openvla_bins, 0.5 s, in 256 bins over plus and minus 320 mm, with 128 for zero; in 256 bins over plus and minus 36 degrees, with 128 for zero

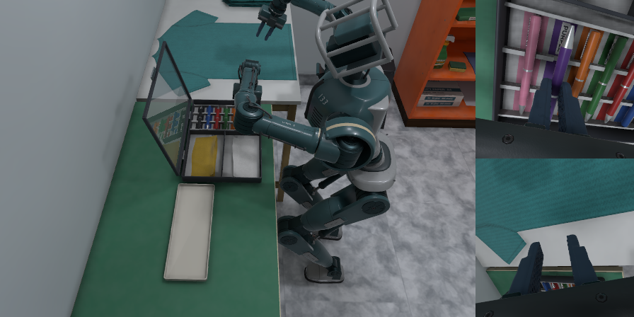R 107 -530 1724, -38 56 73, 92 34 21, 30. L 27 -194 1629, -10 66 75, -99 -9 -6, 10. Base. Camera 1148, 0 -66 -75

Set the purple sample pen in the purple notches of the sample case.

128 128 128 128 128 128 69 127 132 133 128 128 128 1 128 128 128
